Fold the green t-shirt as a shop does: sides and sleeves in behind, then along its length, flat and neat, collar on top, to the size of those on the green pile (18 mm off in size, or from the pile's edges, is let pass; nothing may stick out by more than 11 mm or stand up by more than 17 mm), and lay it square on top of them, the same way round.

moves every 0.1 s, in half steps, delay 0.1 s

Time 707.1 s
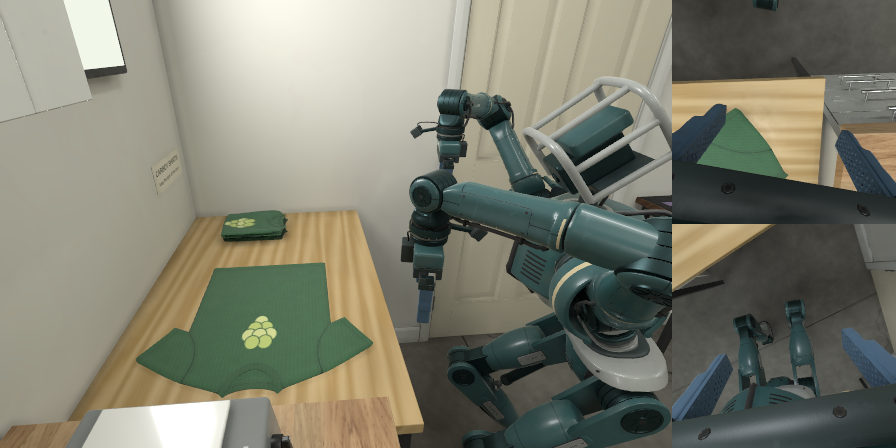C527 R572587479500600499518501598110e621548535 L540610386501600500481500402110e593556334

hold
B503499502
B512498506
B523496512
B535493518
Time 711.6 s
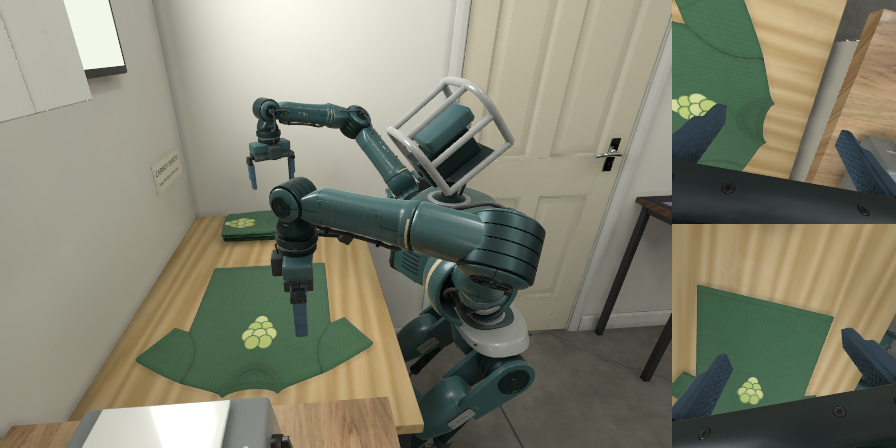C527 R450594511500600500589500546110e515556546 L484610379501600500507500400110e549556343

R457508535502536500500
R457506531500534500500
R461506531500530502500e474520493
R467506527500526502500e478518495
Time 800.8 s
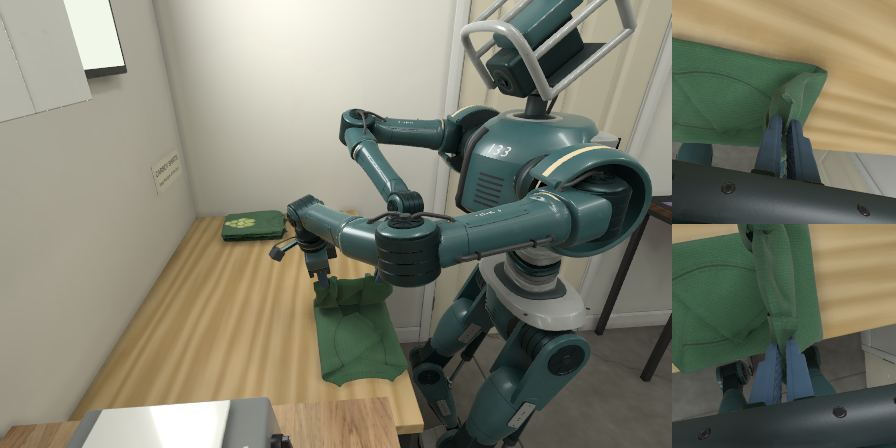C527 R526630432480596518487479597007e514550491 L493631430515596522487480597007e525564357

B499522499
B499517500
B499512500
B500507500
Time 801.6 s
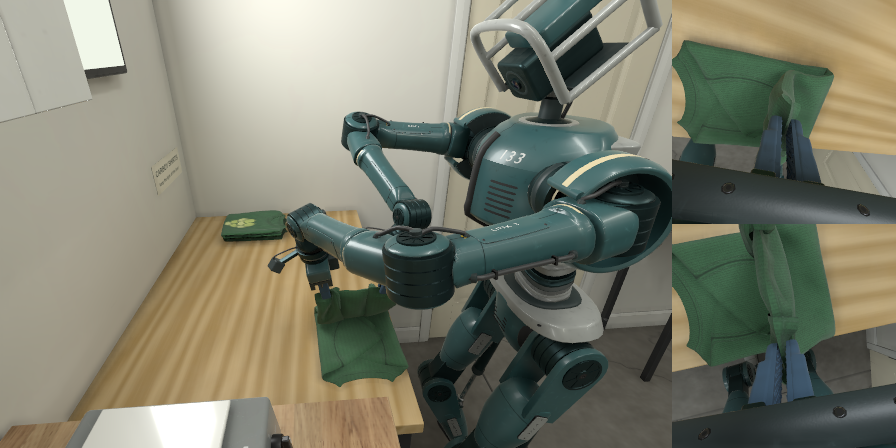C527 R527630423480596518487479597007e515550480 L494631421515596522487480597007e526564346

hold
hold
hold
hold
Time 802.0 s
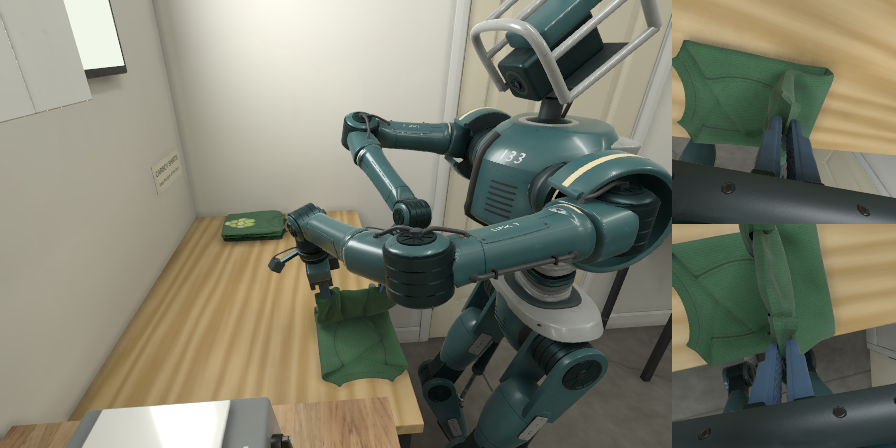C527 R527630423480596518487479597007e515550480 L494631421515596522487480597007e526564346

hold
hold
hold
hold
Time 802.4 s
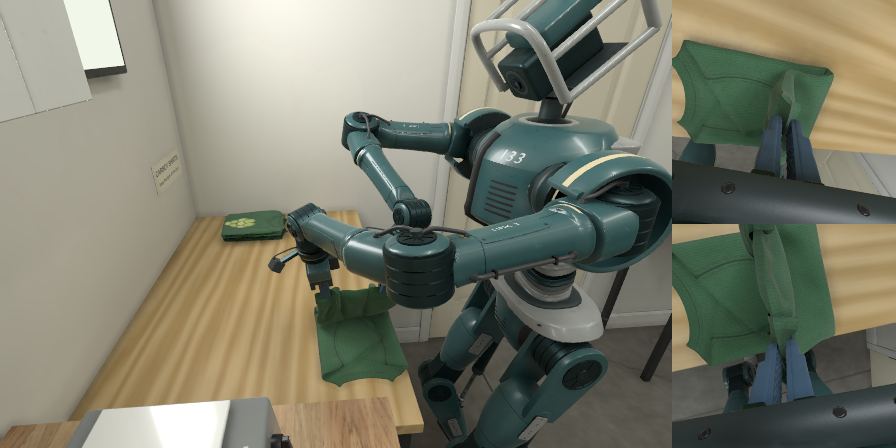C527 R527630423480596518487479597007e515550480 L494631421515596522487480597007e526564346

R500502496502500500500 L502500496502500500500
R502504492504500500500 L502502492506500502500
R504508488508500502500 L502508486508500502500
R503514484510500502500 L503514482508500502500
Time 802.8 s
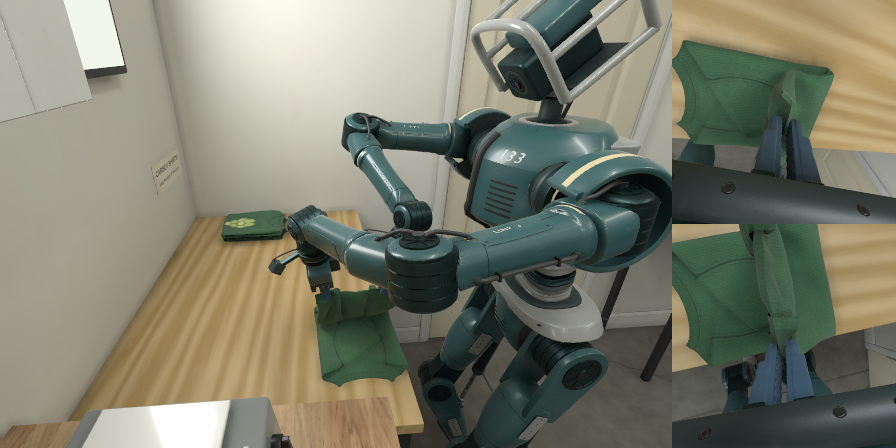C527 R527630422480596520487478597007e515550478 L495631420514596525487477597007e527565344

R501518482510500502500 L503518480510500502500
R501520480510500502500 L503522478512500502500
R501522480512500502500 L503522476512500502500
R503524480512500502500 L503524476512500502500
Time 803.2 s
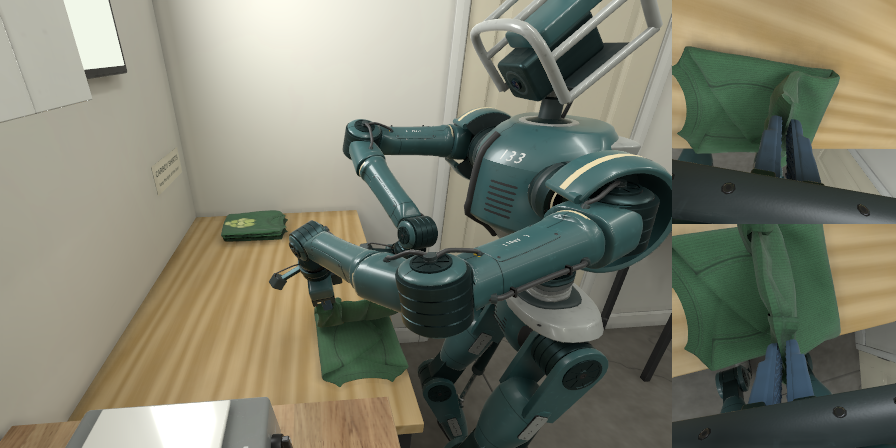C527 R528634417479594527488470595007e516552469 L495636415513594532488470595007e530568337

R501522480512500502500 L501522478512500502500
R501522482512500502500 L503524478512500502500
R503524482512500502500 L501522478512500502500
R503524480510500502500 L501524478512500502500
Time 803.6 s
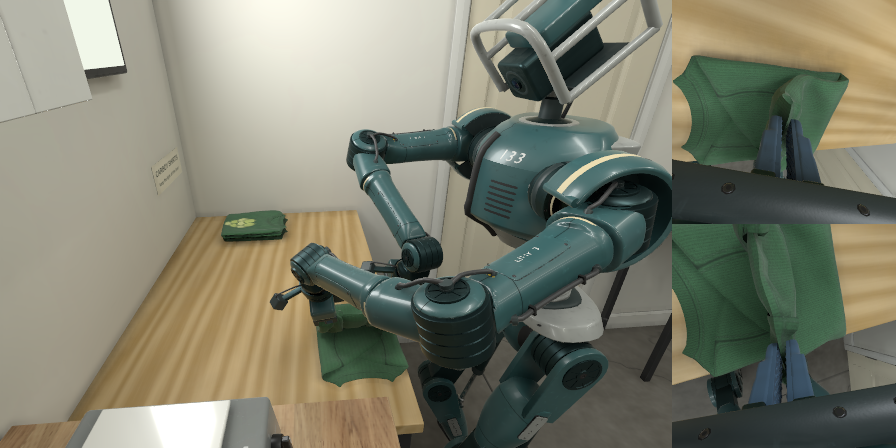C527 R528639413478591536488461591006e518557459 L496641410512591540488461591007e534572331

R501524482512500502500 L501524478512500502500
R501524482512500502500 L503524480512500502500
R501524482512500502500 L503526480510500502500
R501524482510500502500e517532469 L503526480510500502500
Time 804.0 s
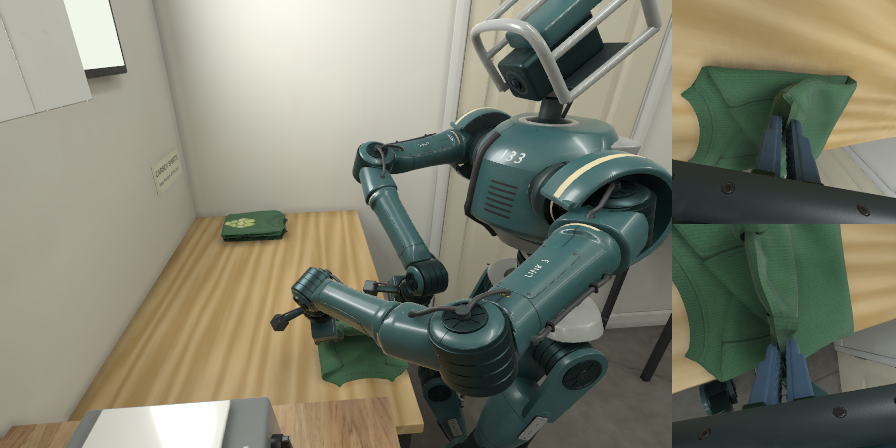C527 R529645409477587544488453587006e522562450 L497646406512587548489453588007e538577325

R501526484508500502500e515546480 L501526480510500502500
R501526484508500502500e517544479 L501526482510500502500
R502526486508500502500e519534475 L501526484508500502500
R502526486508498502500e519546483 L501528484508500502500
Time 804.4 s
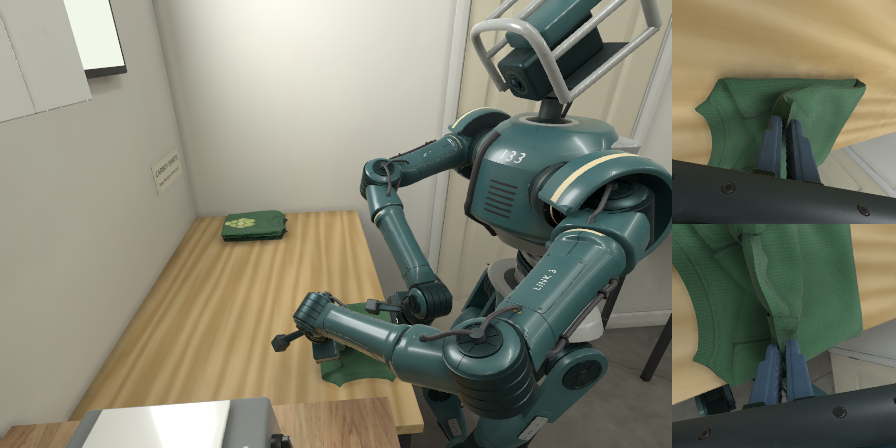C527 R529650406477584550489447584006e525570445 L497652402511583554489447584007e542581322

R502526488506498502500e518556495 L502526486
R502524492504500502500e518556499 L500522488504498502500
R502516494e514544502 L502518492504500500500
R502512496502500500500e510528502 L502512494
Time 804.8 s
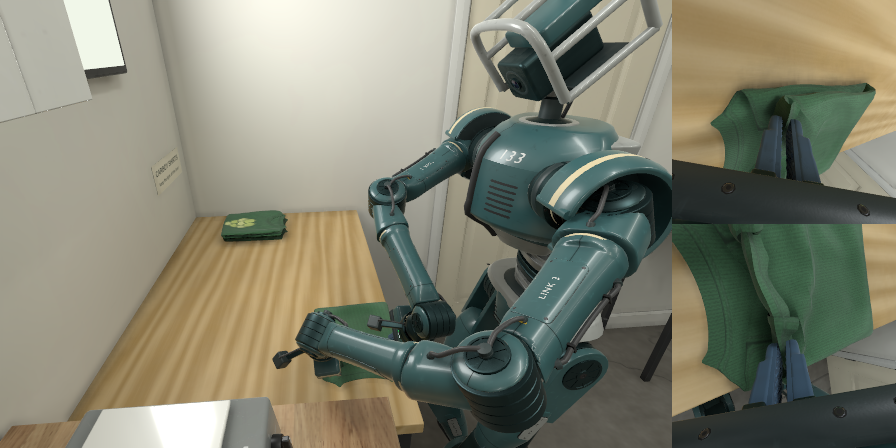C527 R530656403475581553490443582006e529581442 L497657399510581558489443582007e545585320

R500506498502500500500e506514500 L500506498
L500502500
R500500500
hold
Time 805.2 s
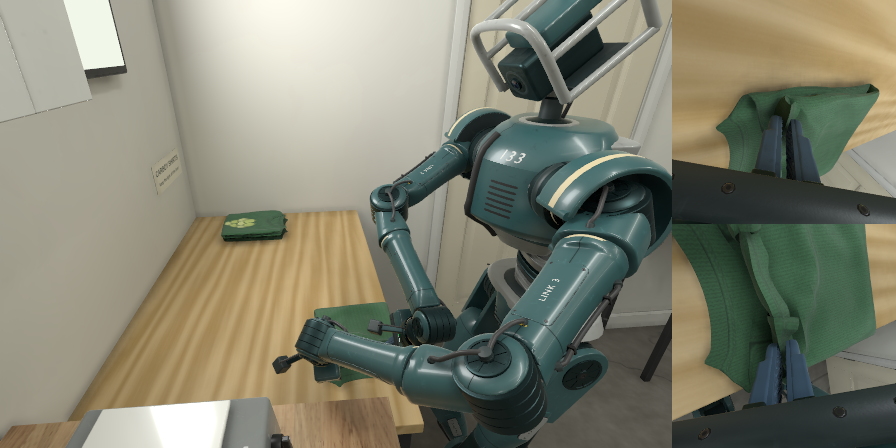C527 R530657403475581554490443581006e531585443 L497658399510581558489443581007e545586321

hold
R500498500500500500512 L500498500500500500511
R500496498500500500526 L500496500500500500525
R500494498 L500494498
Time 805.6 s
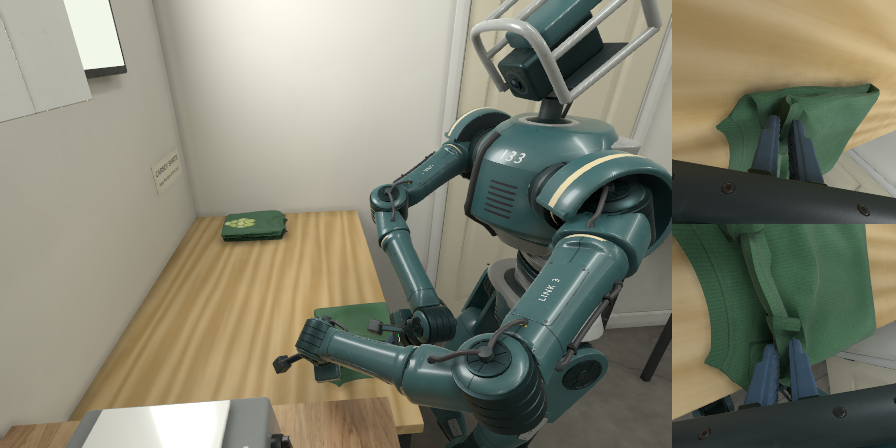C527 R530656403475581554489443581016e531585443 L497658399510581558489443581015e545586321

R500492496500500500522 L500492496500500500522
R500494496e502506500 L500494496
R502494494e504510502 L502494496500500500505
R502492492494500498500 L502492492494500500500
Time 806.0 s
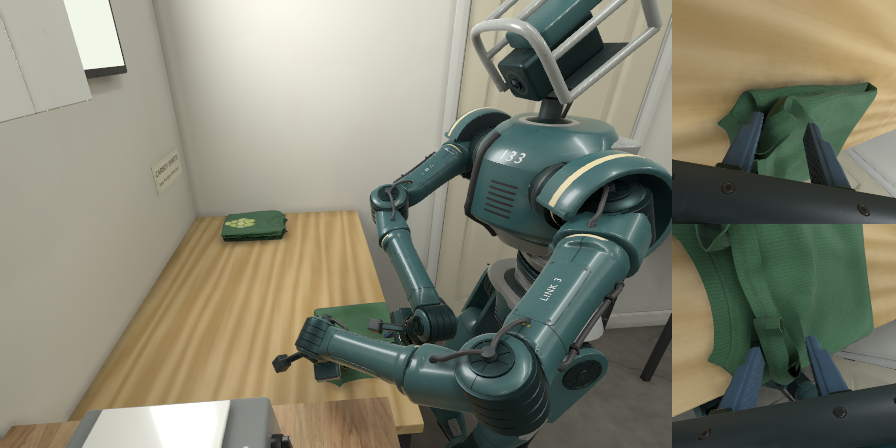C527 R530655402476581554489443581042e531584443 L498657398510581558489443581042e546585320

R501488484486500498500 L501486484488500498500
R503482478480500499500 L503480478480498497500
R503476474476500497500 L503476474476498497500
R503478476476500497500 L503478476478500497500
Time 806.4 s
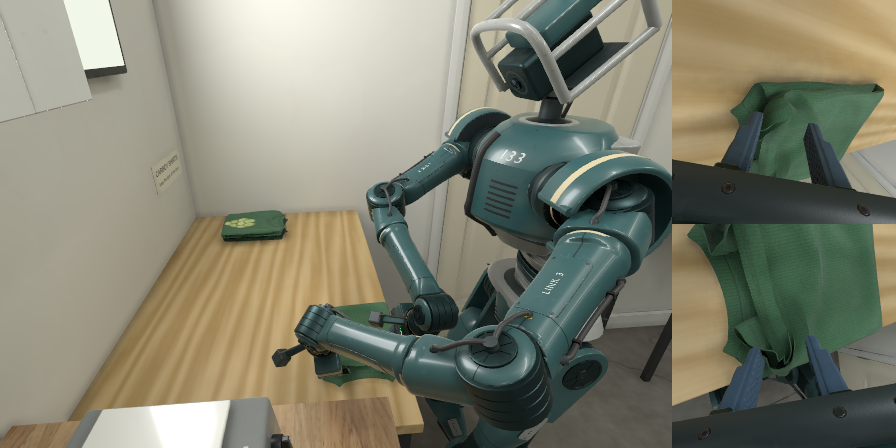C527 R530652398477587544489452587042e529584445 L498653394511587549488452587042e545581319

R501482482482500497500 L503482482482500497500
R502484490486500498500 L504484492484500499500
R500482498488500498500 L500482498486500498500
R500476502484500499500 L500476502486500496500
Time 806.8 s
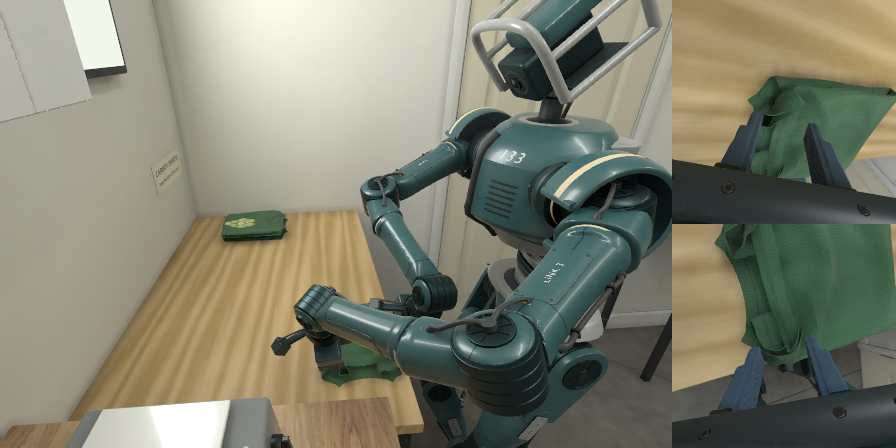C527 R531648395478592532488465593042e526581449 L499649391512592537487465593042e543576319

R500472504482500497500 L500472504482500497500
R500470502480500497500 L502470504480502497500
R500470502480500497500 L500470502480500497500
R500474502484500499500 L500474502484500497500
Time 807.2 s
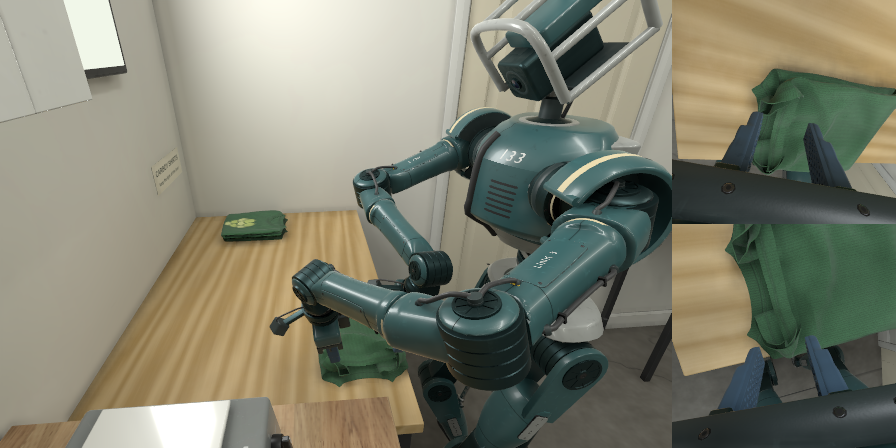C527 R531641396480596519487478597042e522579456 L498643391514596524487478597042e539571322

R500480502488500498500 L500480502488500498500
R500490500 L500490500
R500498500498500500500 L500496500498500500500
hold
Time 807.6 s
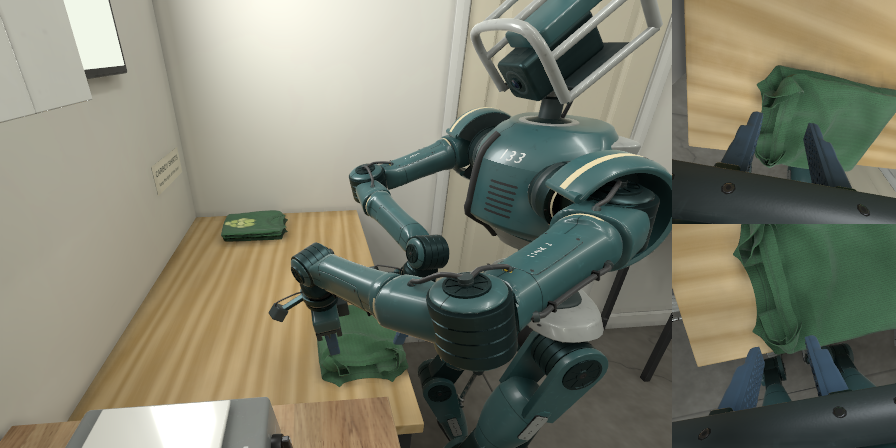C527 R531638396481597512487486598042e520578462 L498639391515597517487485598042e536567325

hold
R500500500
hold
R498502502498500500497 L500502504498500498497
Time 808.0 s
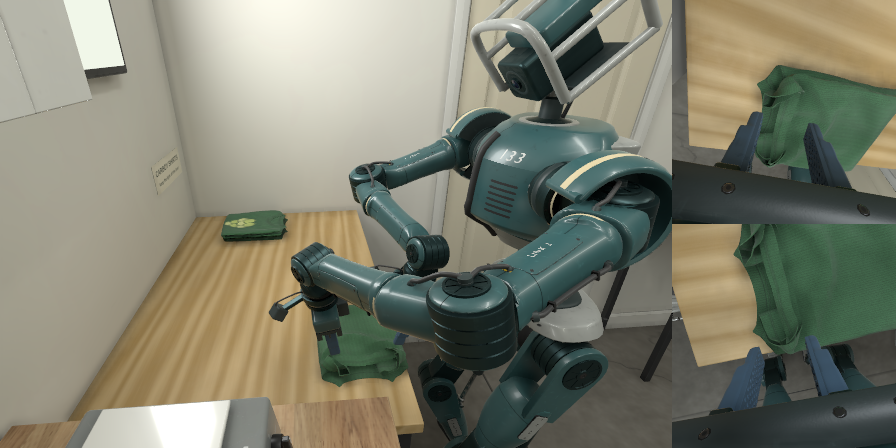C527 R531638396481597511487486598042e520578462 L498639391515598516487486598042e536567325

R496506508496500500500 L502506510496500498500
R493512516494500500495 L505512516494500496494
R489516520494500500500 L505518520494500496500
R487520522494500500496 L505520524496502496497
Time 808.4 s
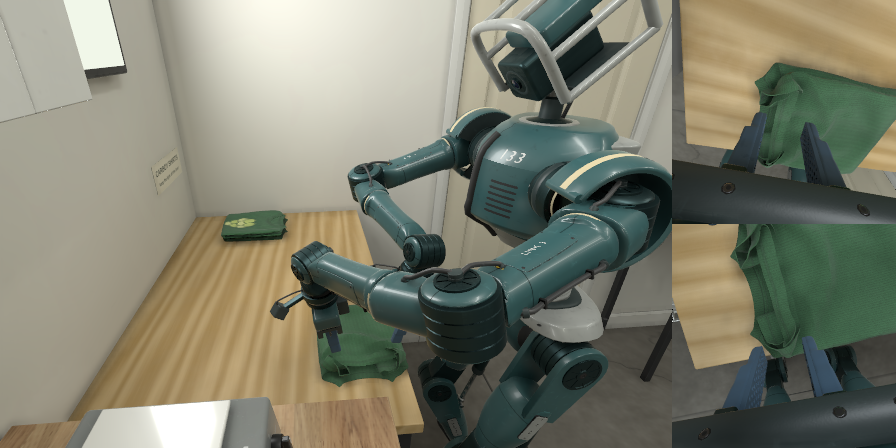C527 R530640398480598508487489599037e519578465 L499641394517598513486489598036e535567328

R487522522494500502500 L505522524494502498500
R489522520494500502496 L505522522494500498496
R491522518494500500500e501516532 L505522520494500496500
R493522516494500500496 L503524516494500496496
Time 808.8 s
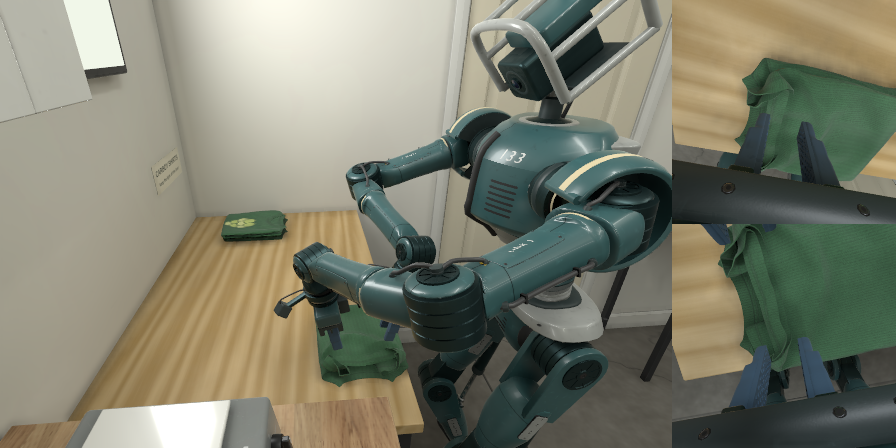C527 R527644403479598504487494599029e519580472 L500646399519598509487493599029e532570334

R493524516494500502500 L503524516496500496500
R492524514494500502496 L502524514496500498496
R494526510494500500500 L502524510494500498500
R494526508496500500500 L502526508494500498500
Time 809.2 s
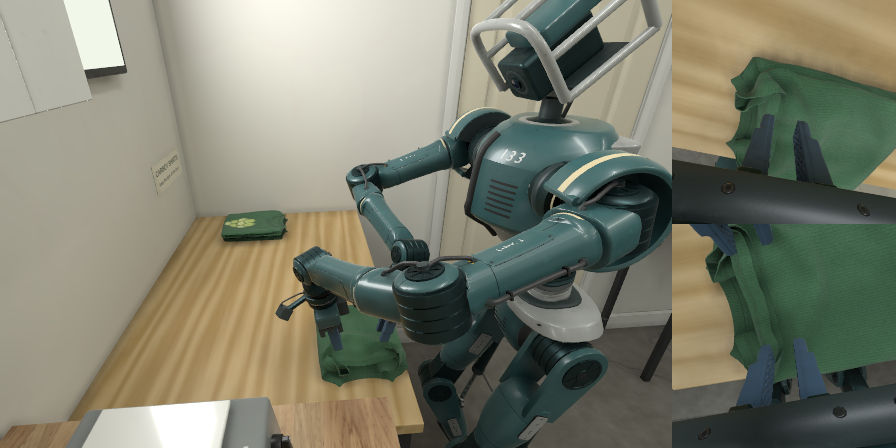C527 R525649406479598499487498599021e519583478 L501651402521598505487498599021e530572339

R494526508496500502500 L500526508496500498500
R494528508 L500528508
R496530506 L500530506
R496526504 L500528504
